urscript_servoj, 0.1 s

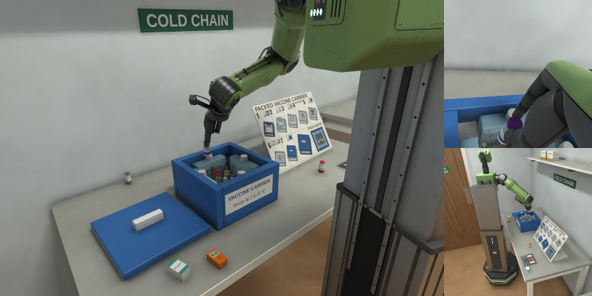R joints -41 50 133 -104 141, 219 -428 223, 21 -13 -97, -29 -96 6, 8, tips 15 30 125, 15 60 126, 6 45 63, -10 42 56. Torso joints 909. Base. Camera 428 387 548, -28 -88 -39, -95 32 -4
servoj([-0.7155, 0.8804, 2.3195, -1.8216, 2.4642])
rq_move(234)
set_thumb([0.015, 0.030, 0.125])
set_index([0.015, 0.060, 0.126])
set_middle([0.006, 0.045, 0.063])
set_ring([-0.010, 0.042, 0.056])
set_torso([0.909])
set_base([0.000, 0.000, 0.0000])

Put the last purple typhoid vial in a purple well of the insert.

servoj([-0.7155, 0.8854, 2.3234, -1.8264, 2.4664])
rq_move(255)
set_thumb([0.016, 0.042, 0.121])
set_index([0.018, 0.049, 0.122])
set_torso([0.898])
set_base([0.000, 0.000, 0.0006])
